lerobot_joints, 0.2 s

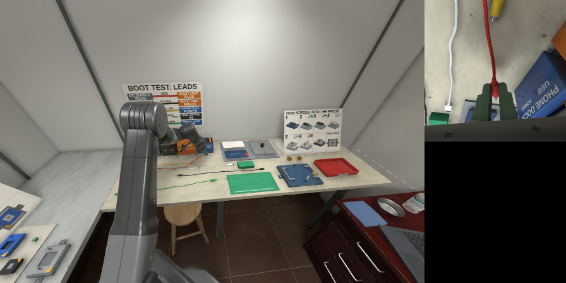R joints 59 55 68 -29 48 78, 280 -642 59, -20 -36 -91, 87 -49 0, 10. Torso joints 460. Base. Camera -123 -77 666, 43 -68 -60, -85 -53 0
{"j1.pos": 59.4, "j2.pos": 55.3, "j3.pos": 68.0, "j4.pos": -28.8, "j5.pos": 47.7, "j6.pos": 77.7, "grip.pos": 9, "t1.pos": 460.0, "forward.pos": 0.0, "left.pos": 0.0, "turn_left.pos": 0.0}

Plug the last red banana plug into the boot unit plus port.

{"j1.pos": 58.5, "j2.pos": 53.1, "j3.pos": 71.2, "j4.pos": -28.0, "j5.pos": 43.6, "j6.pos": 70.1, "grip.pos": 0, "t1.pos": 460.0, "forward.pos": 0.1, "left.pos": -0.1, "turn_left.pos": 0.0}
